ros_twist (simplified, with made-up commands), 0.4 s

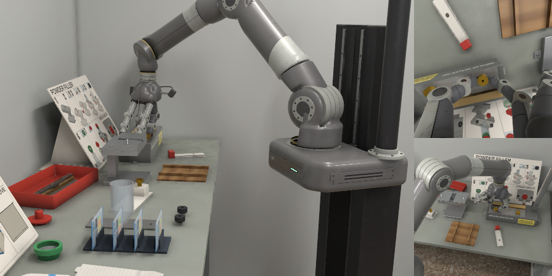R 410 -524 100, 3 4 -100, 63 78 5, 25, tips 0 -26 176, 30 121 161, 0 23 178, -30 121 160. Base. Camera 819 1273 493, -32 -92 -22, -94 33 2

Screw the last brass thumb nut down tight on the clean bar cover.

twist: {linear: {x: -0.001, y: -0.001, z: -0.002}, angular: {x: 0.00, y: 0.00, z: -0.22}}
gripper: {position: 0.004}
thumb: {thumb_x: 0.000, thumb_y: 0.032, thumb_z: -0.013}
index: {index_x: 0.000, index_y: -0.019, index_z: 0.016}
middle: {middle_x: 0.000, middle_y: -0.050, middle_z: -0.021}
ring: {ring_x: 0.000, ring_y: -0.019, ring_z: 0.017}
cmd_vel: {linear: {x: 0.000, y: 0.000}, angular: {z: 0.000}}
